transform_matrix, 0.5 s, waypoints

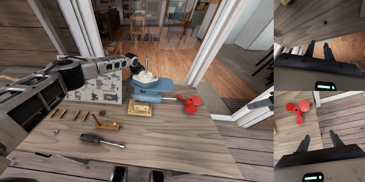R 357 -439 232, 34 0 -94, 0 -100 0, 66. L 647 13 107, 37 -31 -88, 65 76 1, 30. Base. Head 5 45. Camera 121 7 511, 71 6 -71, 9 -100 0
right matrix: 0.940 0.001 0.340 0.357 0.001 -1.000 0.001 -0.439 0.340 -0.001 -0.940 0.232; gripper: 0.066
left matrix: -0.660 0.654 0.368 0.647 0.576 0.756 -0.311 0.013 -0.482 0.007 -0.876 0.107; gripper: 0.030
base: 0.000 0.000 0.000
head: 0.089 0.783

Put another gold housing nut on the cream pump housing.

right matrix: 0.940 0.001 0.340 0.357 0.000 -1.000 0.001 -0.439 0.340 -0.001 -0.940 0.232
left matrix: -0.742 0.518 0.425 0.642 0.446 0.855 -0.264 0.030 -0.500 -0.006 -0.866 0.046
